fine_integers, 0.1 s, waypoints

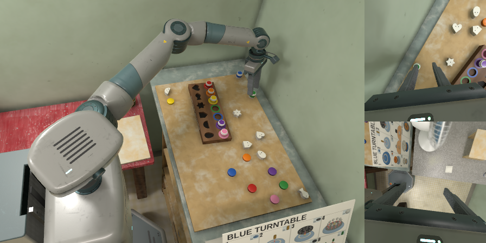R 344 -494 1341, 0 0 -100, 0 -100 0, 128. L 758 454 962, 12 -17 -98, -77 -63 1, 48. Base. Camera 167 -302 1888, 19 56 -81, 97 -24 6
34423,-49418,134052,-31408,1,22,12800,75825,45400,96169,27379,-12938,2775,4783,0,0,0

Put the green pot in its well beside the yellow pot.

34375,-49448,134053,-31405,2,22,12800,78858,47915,93755,28161,-11364,3388,4783,48,5,-5
